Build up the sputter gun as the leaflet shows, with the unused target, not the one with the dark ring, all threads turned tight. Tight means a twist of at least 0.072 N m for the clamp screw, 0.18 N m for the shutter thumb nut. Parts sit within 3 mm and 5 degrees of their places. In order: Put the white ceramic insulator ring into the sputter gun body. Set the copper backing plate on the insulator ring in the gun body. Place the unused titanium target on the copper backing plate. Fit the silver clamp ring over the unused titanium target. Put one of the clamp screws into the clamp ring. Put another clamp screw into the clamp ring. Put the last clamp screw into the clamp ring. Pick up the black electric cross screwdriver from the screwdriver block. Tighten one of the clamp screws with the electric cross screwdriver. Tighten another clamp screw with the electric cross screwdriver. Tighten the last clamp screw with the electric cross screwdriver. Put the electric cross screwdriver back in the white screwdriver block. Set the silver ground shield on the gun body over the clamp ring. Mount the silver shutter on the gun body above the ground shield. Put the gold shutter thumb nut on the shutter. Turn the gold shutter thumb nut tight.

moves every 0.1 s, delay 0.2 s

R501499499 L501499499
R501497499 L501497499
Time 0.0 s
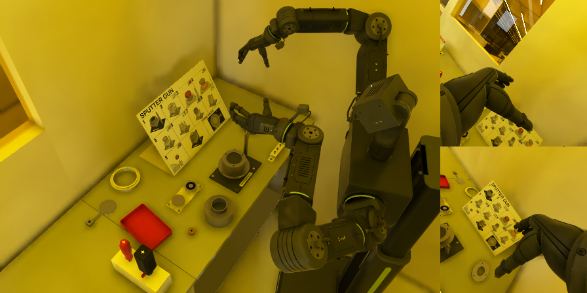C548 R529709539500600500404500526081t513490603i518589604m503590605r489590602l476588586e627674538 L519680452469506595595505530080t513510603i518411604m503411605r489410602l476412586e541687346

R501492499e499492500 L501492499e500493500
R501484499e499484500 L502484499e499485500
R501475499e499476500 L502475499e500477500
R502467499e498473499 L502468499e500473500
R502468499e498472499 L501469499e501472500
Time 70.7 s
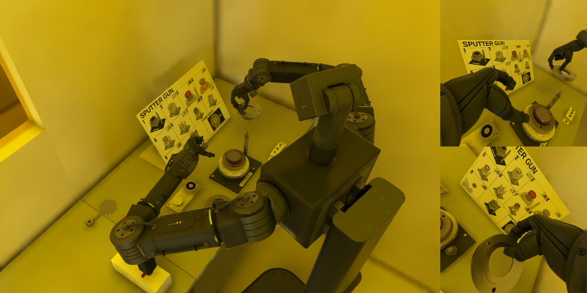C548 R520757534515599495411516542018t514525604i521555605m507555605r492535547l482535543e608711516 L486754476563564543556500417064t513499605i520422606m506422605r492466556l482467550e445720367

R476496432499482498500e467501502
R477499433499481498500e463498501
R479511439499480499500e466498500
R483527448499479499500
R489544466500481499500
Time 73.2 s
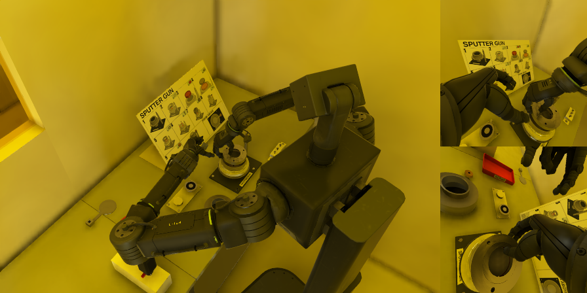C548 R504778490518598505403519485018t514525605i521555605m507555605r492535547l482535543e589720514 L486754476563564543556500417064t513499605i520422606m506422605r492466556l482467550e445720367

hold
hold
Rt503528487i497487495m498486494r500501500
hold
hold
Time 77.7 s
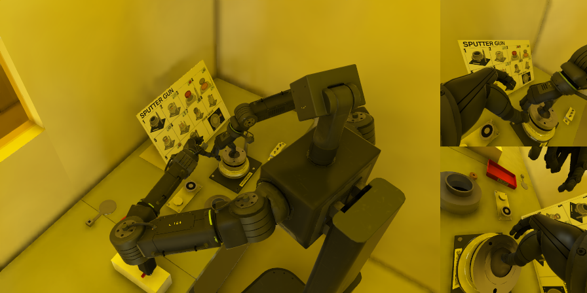C548 R504782490513599503403513478040t513513604i520566605m505566605r492534555l482533549e592722514 L486754476563564543556500417064t513499605i520422606m506422605r492466556l482467550e445720367

R505499492
R504500494
R501500495
R500499496
hold
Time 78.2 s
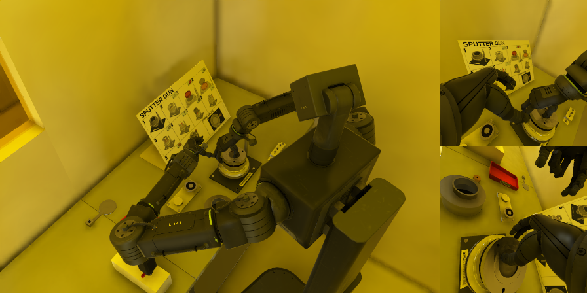C548 R506781487513599503403513478040t513513604i520566605m505566605r492534555l482533549e593723514 L486754476563564543556500417064t513499605i520422606m506422605r492466556l482467550e445720367

R500499498
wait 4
Rt501500501
hold
hold
Rt501501500
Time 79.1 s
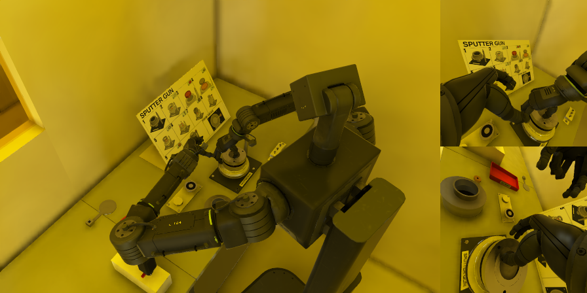C548 R506781486513599503403513478041t512513604i520566605m505566605r492534555l482533549e593723514 L486754476563564543556500417064t513499605i520422606m506422605r492466556l482467550e445720367

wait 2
R501500499
R501500498
hold
R501500498
hold
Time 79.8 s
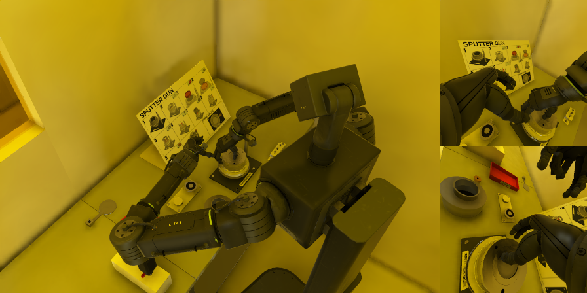C548 R506782486513599503403513478040t513513605i520566605m505566605r492534555l482533549e593723514 L486754476563564543556500417064t513499605i520422606m506422605r492466556l482467550e445720367

hold
R498500502501500497500t500501499
R496500505501500494500t500506499i500498500m500498500
R494500508502500492500t500502500
R495501508501500491500t500502500m500499500
R496500507501500493500t500506500i500496500m500497500r500500499l501500499
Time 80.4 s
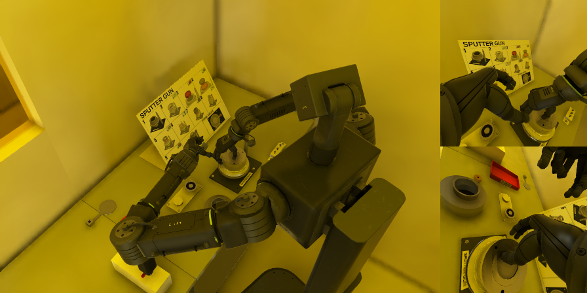C548 R505782487515599504404516478038t513515604i520565605m505565605r492534555l482533549e591723514 L486754476563564543556500417064t513499605i520422606m506422605r492466556l482467550e445720367

R497500504501500495500t500501500i500499500m500499500r500500501l500500501
R499500502501500497500t500505500i500498500m500497500r500500499l501500500
Rt500496500i500501500m500500501r500500501l500500501
hold
Rt500501500i500498500m500498500
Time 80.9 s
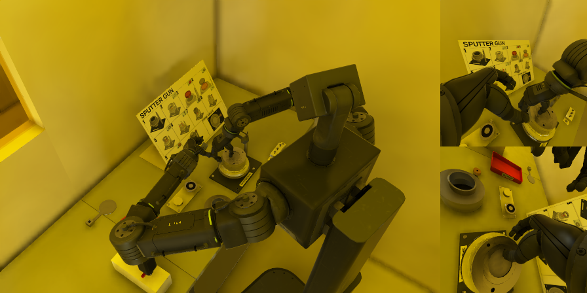C548 R504782489525597505406525478030t513519604i520562605m505562605r492534555l482533550e586722514 L486754476563564543556500417064t513499605i520422606m506422605r492466556l482467550e445720367

Rt500504500i500496500m500494499
hold
Rt500504500i500496500m500495500
Rt500504500i500496500m500496500
Ri500496500m500496500
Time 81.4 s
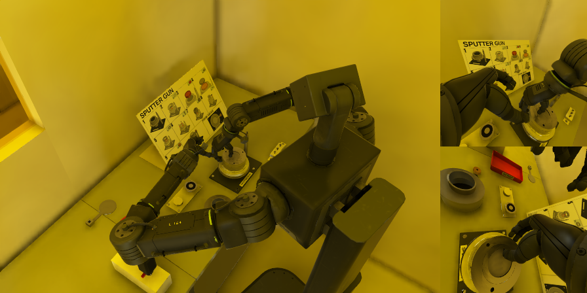C548 R504782490525597505406526478025t513521604i520559605m505558605r492534556l482533550e585721513 L486754476563564543556500417064t513499605i520422606m506422605r492466556l482467550e445720367

Rt499499500i500496500m500495500
Ri500496500m501500500
Rt500501500i500501500m500499500
Rt501507499i500499500m500498499r500500499l500500499
Rt501512497i499497499m500495498r500500497l500500498
Rt501513496i499495498m500494497
Rt501511497l501500498
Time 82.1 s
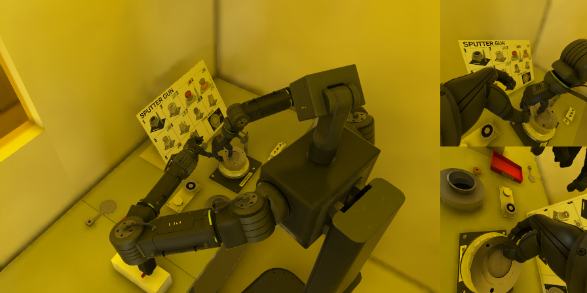C548 R504782490525597505406526478020t513522605i520555605m505554606r492534555l482533550e585721513 L486754476563564543556500417064t513499605i520422606m506422605r492466556l482467550e445720367

Rt500506499i500497499m500495499r500500498l501500498
Rt500505499i500497500r500500498
Rt500506499m499495499r500500498l500500498
Rt501508498i499496499m499494498r500500498l500500498
Rt501509497i499495498r500500498
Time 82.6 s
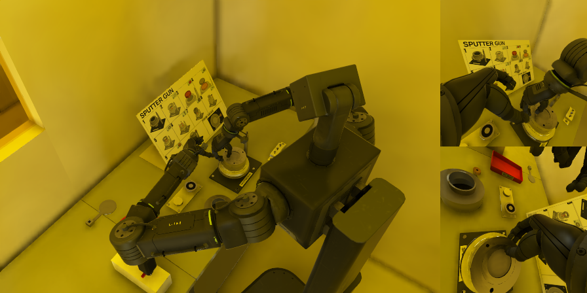C548 R504782489525597505406526478013t513527603i520553605m506553605r492534552l483533547e585721513 L486754476563564543556500417064t513499605i520422606m506422605r492466556l482467550e445720367

hold
Rt501510497m500494497r500501498l500501498
R502501500500501500500
R501501500500502500500
R501501501500503500500
Rr499501499l500501499
R501501501500502501500
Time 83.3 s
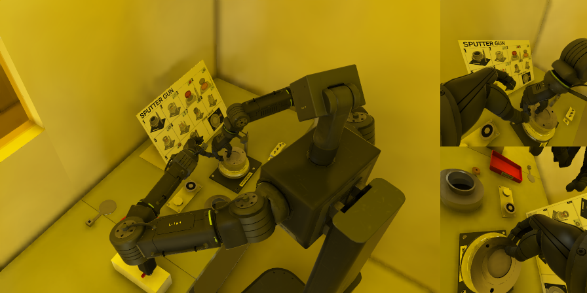C548 R504782489526597505406526480012t513528603i520553605m505553605r492535548l482534543e585721513 L486754476563564543556500417064t513499605i520422606m506422605r492466556l482467550e445720367

R501501501500502501500
hold
hold
hold
R501501500500501500500
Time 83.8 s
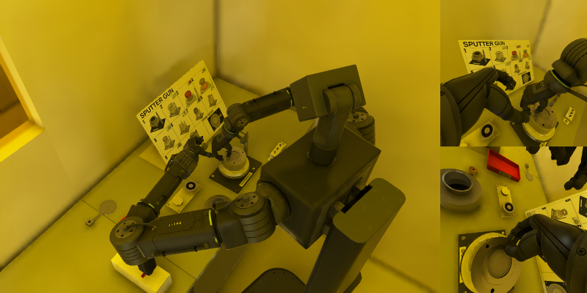C548 R503782490525597504405526482012t513528603i520552604m505553605r491535547l482535543e585722513 L486754476563564543556500417064t513499605i520422606m506422605r492466556l482467550e445720367

R501501500500502500500
hold
R501501501500502500500
hold
hold
hold
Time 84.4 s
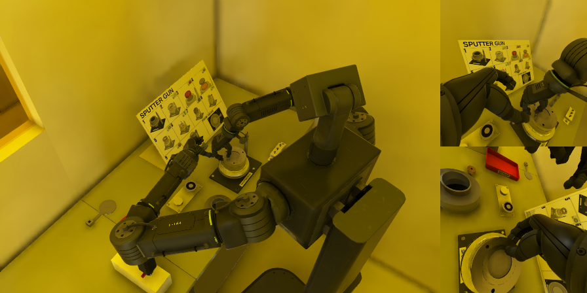C548 R503782490526597504405526484012t513528604i520552604m505553605r491535547l482535543e585722513 L486754476563564543556500417064t513499605i520422606m506422605r492466556l482467550e445720367

R501501500500501501500
R501501499500502501500
R501501499500503500500
R501501498500503500500
hold
hold
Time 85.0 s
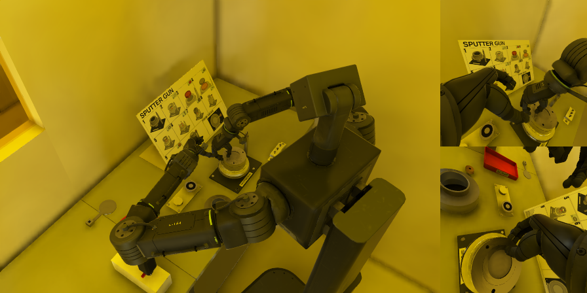C548 R503782490526597503404526486012t512528604i520552604m505553605r491535547l482535543e585722513 L486754476563564543556500417064t513499605i520422606m506422605r492466556l482467550e445720367

hold
R501500499
R501499499t502508498i500498500m500495499r500501500
Rt501503500i500499500m500498500r500501500
Rt500499500i500501500m500501500r500499500
Ri500501500r500499500
Rt500498500i500502500m500502500
Rt500497500i500503500m500503500
Rt500493500i500506500m500507500r500500501l500499501
Rt501486501i500511501m500510500r500498502l500499503
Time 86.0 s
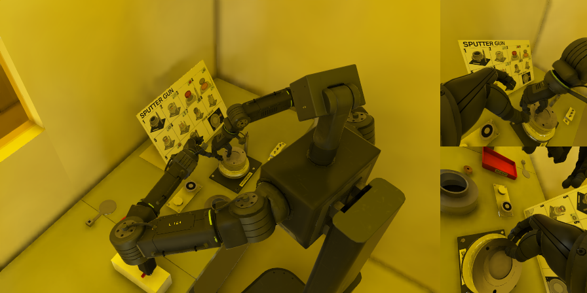C548 R503782490526597503404526488015t511526604i520553605m505554605r492535547l482535542e585722513 L486754476563564543556500417064t513499605i520422606m506422605r492466556l482467550e445720367

Rt501485501m500509500r500499505l501498503
Rt501492500l501499504
Rt500498500r500500503l500499502
Ri500501500r500500502l500500502
Rt500501500r500500502
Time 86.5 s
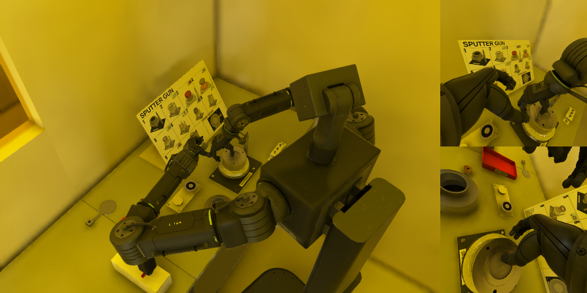C548 R503782490526597503404526488041t512512605i520564606m505565605r492534551l482533546e585722513 L486754476563564543556500417064t513499605i520422606m506422605r492466556l482467550e445720367

Rl500500501
Rr500500502l500500501
Rl500500501
Rl500500501
Rr500500501l500500501
hold
R501492500
R501480500l501500501
R503463501500503501500t500506500i500494500m500495500
R507450502501506503500t500510500
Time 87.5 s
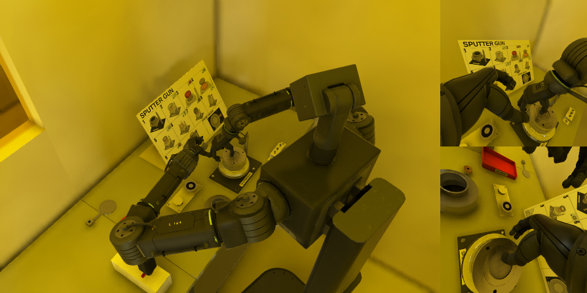C548 R503782490526597503404526488040t512513604i520565606m505566605r492534556l482533549e585722513 L486754476563564543556500417064t513499605i520422606m506422605r492466556l482467550e445720367

R520449508501508504500t500505500i500494500m500495500
R537459516501509505500t500504500i500495500m500495500
R552472524501510505500t500503500i500496500m500495500
R560481528500510504500t500504499i500497499m500498499r500500499
R563486529500510504500t500501500i500499500m500498500r500501500e574482493
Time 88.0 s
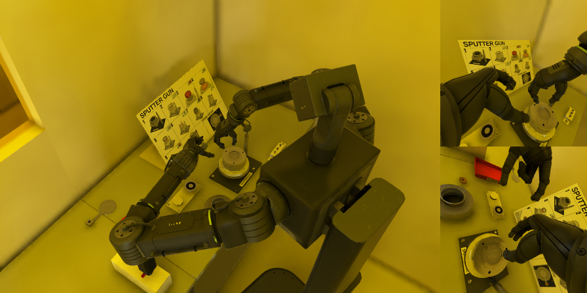C548 R508764492522598502403522496027t512520604i520558606m505560605r492534556l482533550e593715516 L486754476563564543556500417064t513499605i520422606m506422605r492466556l482467550e445720367

R563487529500509504500t500501500i500498500r500500499
R563488529501509504500t501505499i500497499m500496499r500500499l500500499
R563487529501509503500t500501500i500499500m500499500r500499500l500499500
R563492528500510504500i500501500r500500501
R562501528500511504500r500500501
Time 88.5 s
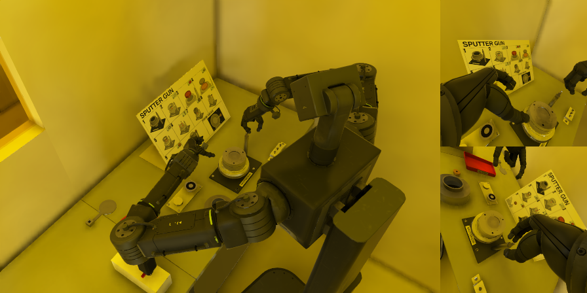C548 R530758503516599500402515508021t512523604i520555605m505556605r492534555l482533550e623708513 L487754476563564543556500417064t513499605i520422606m506422605r492466556l482467550e445720367

R552519523501511505500
R536539516501512505500i500501500l500501500
R520556508501511504500
R508565503501510504500
R503567500501509504500
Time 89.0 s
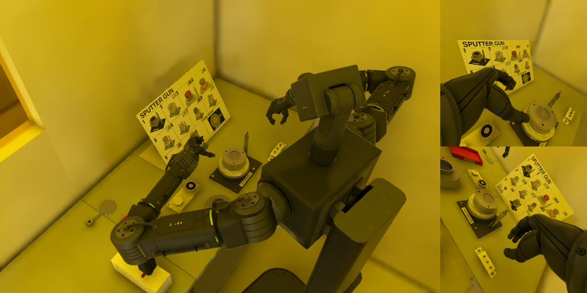C548 R555761515508600499403508525019t513524604i520555605m505555605r492533556l482532550e647702500 L487754476563564543556500417064t513499605i520422606m506422605r492466556l482467550e445720367

R501565498501509504500
R501557497501508504500
R501545497501506503500
R500529497501504503500
R500515498
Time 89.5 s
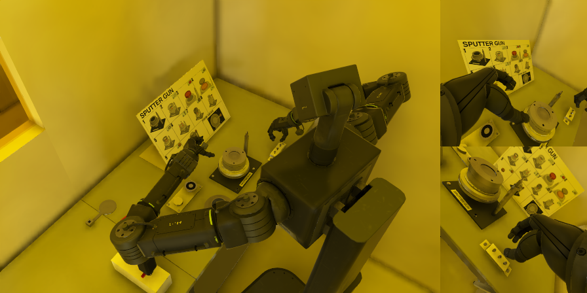C548 R557785516503600499407503537020t513523604i520556605m505555605r492534556l482533550e644708501 L486754476563564543556500417064t513499605i520422606m506422605r492466556l482467550e445720367

hold
hold
hold
hold
hold
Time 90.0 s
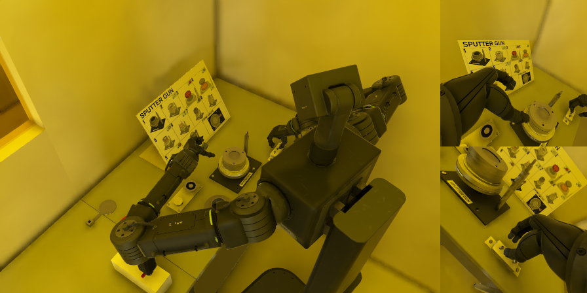C548 R557795516500600500409500541020t513523604i520556605m505555605r492534556l482533550e643712502 L487754476563564543556500417064t513499605i520422606m506422605r492466556l482467550e445720367

hold
hold
hold
R499500499
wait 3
R500507499
R500515500
R500520500
R500519500
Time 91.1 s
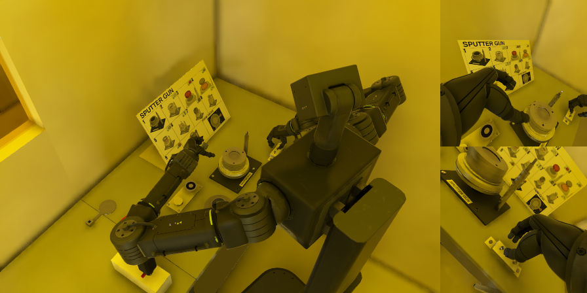C548 R557797516500600500409500541020t513523604i520556605m505555605r492534556l482533550e642712502 L487754476563564543556500417064t513499605i520422606m506422605r492466556l482467550e445720367

R501516499
R500513499e493506503
hold
R500504499
hold
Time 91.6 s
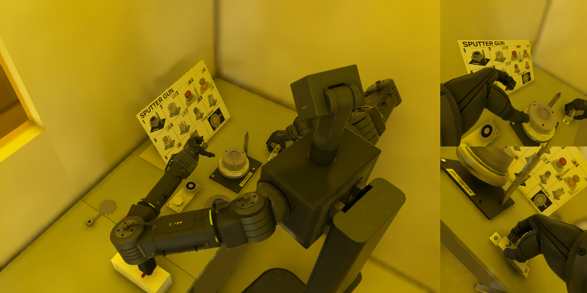C548 R557804516500600500409500541020t513523604i520556605m505555605r492534556l482533550e640716503 L487754476563564543556500417064t513499605i520422606m506422605r492466556l482467550e445720367

Rt500502500i500498500m500497500
Rt500504500i500495500m500495500
Rm500495500
Rt500504500i500495500m500495500
Rt500504500i500495500m500495500
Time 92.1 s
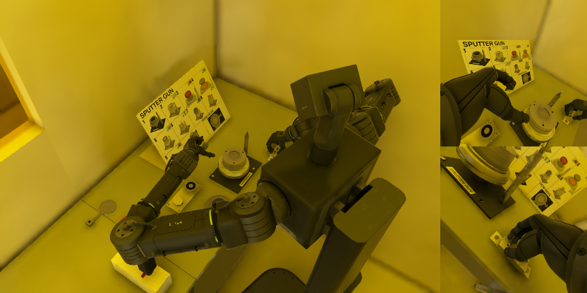C548 R557805516500600500409500541014t513526604i520553605m505552605r492534556l482533550e639717503 L487754476563564543556500417064t513499605i520422606m506422605r492466556l482467550e445720367

Ri500495500m500495500
Rt500504500i500495500m500495500
Rt500504500i500495500m500495500
Rt500501499i500498499m500499499
Rt500504498m500499498r500500498l500500499
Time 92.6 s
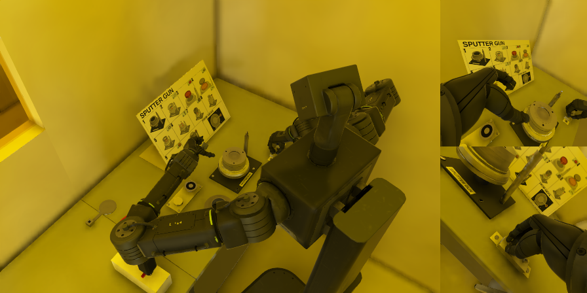C548 R557805516500600500409500541004t513530605i520546606m505545606r492534556l482533550e639717503 L487754476563564543556500417064t513499605i520422606m506422605r492466556l482467550e445720367

R500498499l500500498
R500490499t501506499i499498500m500497500r500500497
R500482499i499497499l500500498
R501478499
R501480499t500504499i499496499m499497499r500501498l500500498
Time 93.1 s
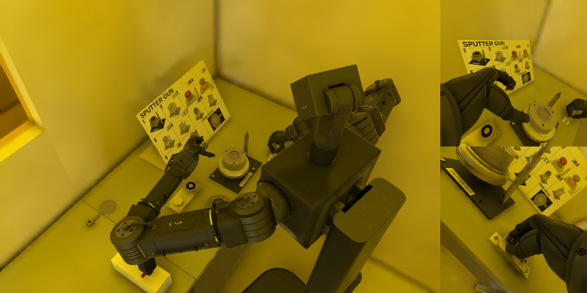C548 R557803516500600500409500541002t513531604i520547606m506545605r492534553l482533548e639716503 L487754476563564543556500417064t513499605i520422606m506422605r492466556l482467550e445720367

R501487499
R500493499
hold
hold
hold
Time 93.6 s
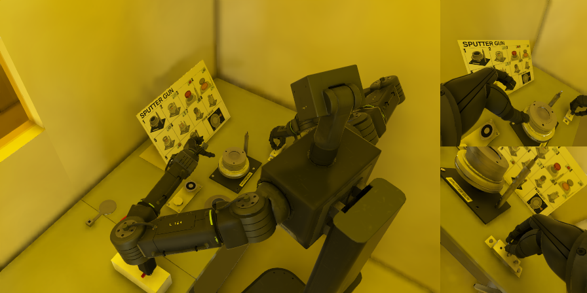C548 R557797516500600500409500541001t513531604i520546606m505544606r492534551l482533546e641713503 L487754476563564543556500417064t513499605i520422606m506422605r492466556l482467550e445720367

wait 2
R501486499
R501472499
R500454499
R500442499
R500435499
R499433498
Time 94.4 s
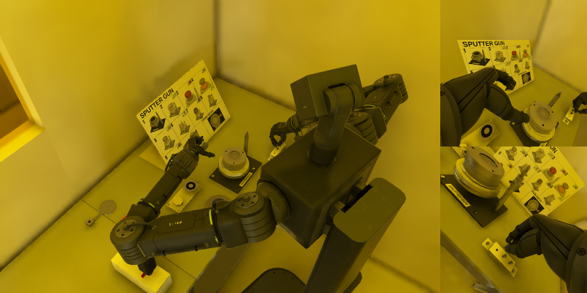C548 R557790516500600500409500541001t513531604i520545606m505544606r492534551l482533546e644709501 L487754476563564543556500417064t513499605i520422606m506422605r492466556l482467550e445720367

R493434496
R484439492
R467457486
R452477481
R441496478e444522536
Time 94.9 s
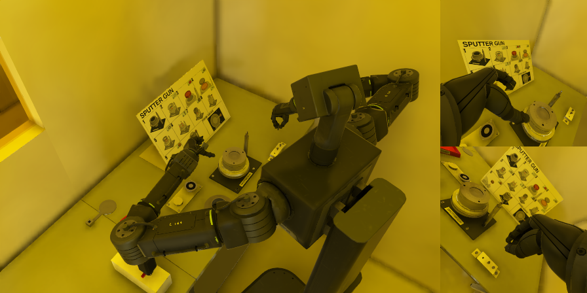C548 R555763516500600500409500541001t513531604i520545606m505544606r492534551l482533546e649701498 L487754476563564543556500417064t513499605i520422606m506422605r492466556l482467550e445720367

R437506477e436524535
R437510476500500500500e431524530
R437511474e429525524
R438512474e428522518
R439513475e429522511
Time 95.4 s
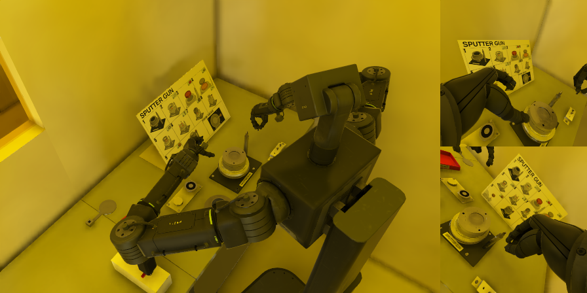C548 R532760508500600499409501541001t513531604i520545606m505544606r492534551l482533546e628709511 L486754476563564543556500417064t513499605i520422606m506422605r492466556l482467550e445720367

R446520478
R456527482
R473531488
R487528494
R497519498
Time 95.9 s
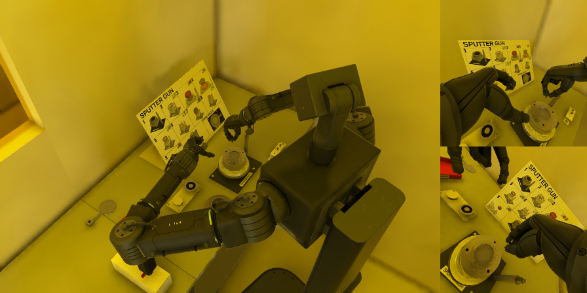C548 R508767498501600499409501541001t513531604i520545606m505544606r492534551l482533546e601719515 L486754476563564543556500417064t513499605i520422606m506422605r492466556l482467550e445720367

R501510499
hold
hold
hold
hold
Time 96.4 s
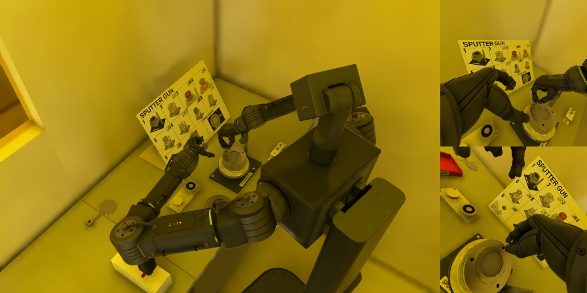C548 R505774497500600499409500541001t513531604i520545606m505544606r492534551l482533546e597723514 L486754476563564543556500417064t513499605i520422606m506422605r492466556l482467550e445720367

Rt499504499m500499499
hold
hold
hold
R501501500497500502500
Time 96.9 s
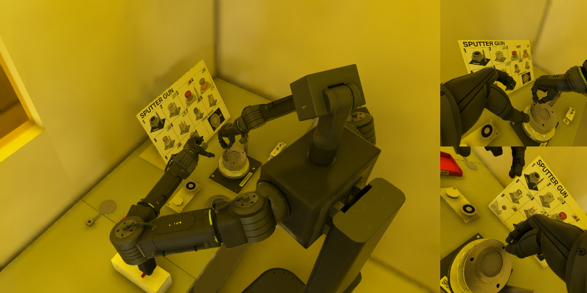C548 R505774497500600499409500541002t512531605i520545606m505544606r492534551l482533546e598723514 L486754476563564543556500417064t513499605i520422606m506422605r492466556l482467550e445720367

R502502501494500505500
R502503502492500507500
R502503502492500507500
R502503502494500506500
R501503501
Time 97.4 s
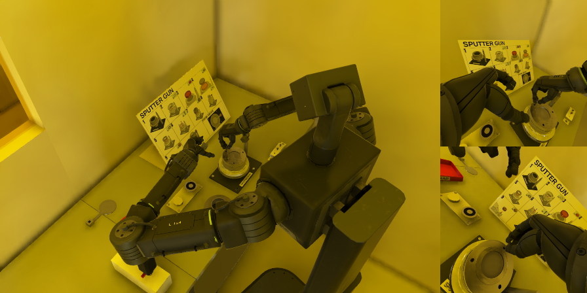C548 R505775497495600493409498541002t512531605i520545606m505544606r492534551l482533546e600724514 L486754476563564543556500417064t513499605i520422606m506422605r492466556l482467550e445720367

R501505500
R501505499
R501504499
hold
hold
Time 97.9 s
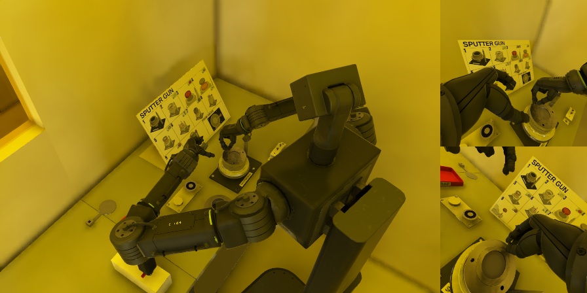C548 R505777497491599489409496541002t512531605i520545606m505544606r492534551l482533546e603725513 L486754476563564543556500417064t513499605i520422606m506422605r492466556l482467550e445720367

hold
Rt501505499
hold
hold
R501502499
R501504499
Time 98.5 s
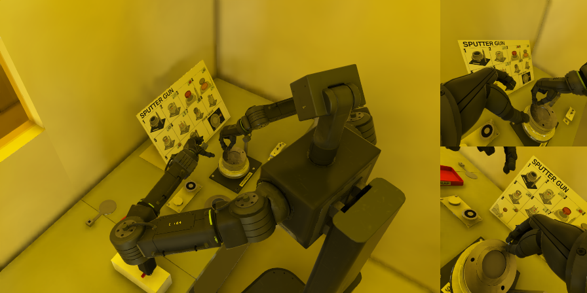C548 R505777497491599489409496541001t512531605i520545606m505544606r492534551l482533546e603725513 L486754476563564543556500417064t513499605i520422606m506422605r492466556l482467550e445720367

R501506499
R500506499t501503499
Rt500501500i500499500m500499500
Rt500499500i500501500m500501500
R501500499t500499500i500501500m500502500
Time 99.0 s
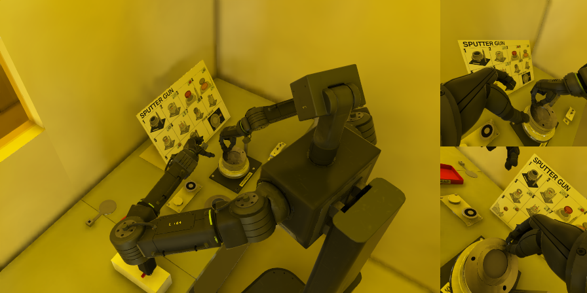C548 R505779497491599489409496541002t512531605i520545606m505544606r492534551l482533546e603726513 L486754476563564543556500417064t513499605i520422606m506422605r492466556l482467550e445720367

Rt500498500i500502500m500503500
Rt500498500i500503500m500503500
Rt500495500i500507500m500507500r500500501l500500501
Rm500507500r500500502
hold
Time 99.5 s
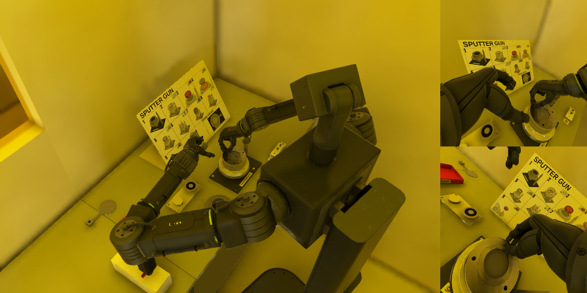C548 R505780497491599489409496541007t512528605i520548606m505548606r492534551l482533546e603727512 L486754476563564543556500417064t513499605i520422606m506422605r492466556l482467550e445720367

Rt500499500r500500502l500500501
Ri500500499r500500502l500500501
Rl500500501
Rr500499502l501500502
hold
Rr500500501
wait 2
R501485499
R501470500t500499499i500502500m501502499e499484506
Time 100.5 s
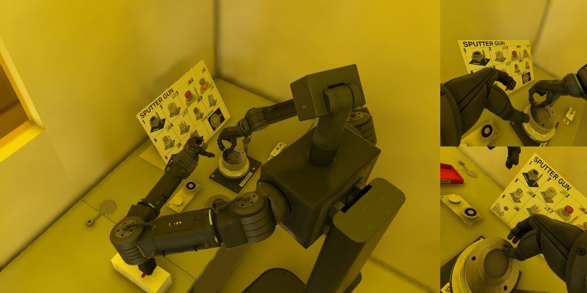C548 R505780497491599489409496541017t512524605i520553605m505554606r492534556l482533550e603727512 L486754476563564543556500417064t513499605i520422606m506422605r492466556l482467550e445720367

R501450500e499474509
R505441501501500499500
R520446506502500498500
R538460514503500497500
R553481521
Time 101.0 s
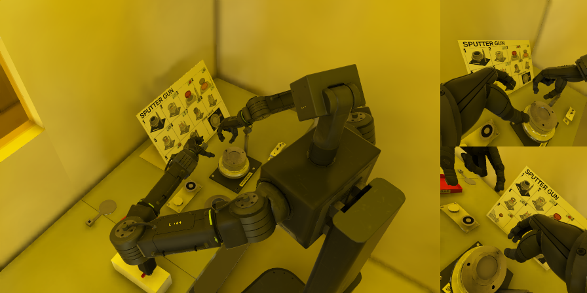C548 R506764498491599490409496541019t512524604i520555605m506556605r492534556l482533550e603720515 L486754476563564543556500417064t513499605i520422606m506422605r492466556l482467550e445720367

R562497525502500498500
R566508526502500498500
R568512527502500497500
R567513527502500497500
R566514526
